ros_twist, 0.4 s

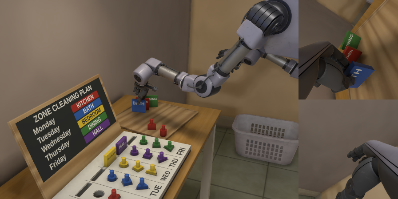R 482 -303 211, 52 -44 -74, 82 1 57, 96, tips 15 -12 123, 26 105 124, 5 106 125, -16 106 122, -40 102 103. L 638 256 91, 31 15 -94, -44 90 0, 8, tips 15 -36 124, 21 -59 125, 5 -58 125, -11 -40 60, -27 -37 55. Base. Camera -477 1346 745, 64 -67 -38, -72 -69 0

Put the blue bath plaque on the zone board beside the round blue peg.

right_twist: {linear: {x: 0.000, y: 0.000, z: 0.000}, angular: {x: 0.00, y: 0.00, z: 0.00}}
right_gripper: {position: 0.096}
right_thumb: {thumb_x: 0.000, thumb_y: 0.000, thumb_z: 0.000}
right_index: {index_x: 0.000, index_y: 0.000, index_z: 0.000}
right_middle: {middle_x: 0.000, middle_y: 0.000, middle_z: 0.000}
right_ring: {ring_x: 0.000, ring_y: 0.000, ring_z: 0.000}
right_little: {little_x: 0.000, little_y: 0.000, little_z: 0.000}
left_twist: {linear: {x: -0.083, y: 0.144, z: 0.113}, angular: {x: -0.01, y: 0.01, z: 0.59}}
left_gripper: {position: 0.000}
left_thumb: {thumb_x: 0.000, thumb_y: 0.000, thumb_z: 0.000}
left_index: {index_x: 0.000, index_y: 0.000, index_z: 0.000}
left_middle: {middle_x: 0.000, middle_y: 0.000, middle_z: 0.000}
left_ring: {ring_x: 0.000, ring_y: -0.002, ring_z: -0.004}
left_little: {little_x: 0.000, little_y: -0.003, little_z: -0.003}
cmd_vel: {linear: {x: 0.000, y: 0.000}, angular: {z: 0.000}}
